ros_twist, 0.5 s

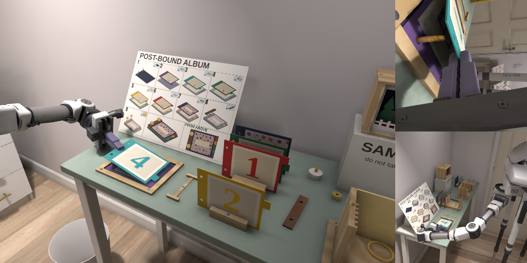R 679 110 46, -41 -88 -24, -5 -24 97, 1. Base. Camera 131 -333 468, 83 29 -48, 34 -94 1

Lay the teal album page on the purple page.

twist: {linear: {x: -0.002, y: 0.000, z: -0.002}, angular: {x: 0.00, y: 0.00, z: 0.00}}
gripper: {position: 0.027}
cmd_vel: {linear: {x: 0.000, y: 0.000}, angular: {z: 0.000}}
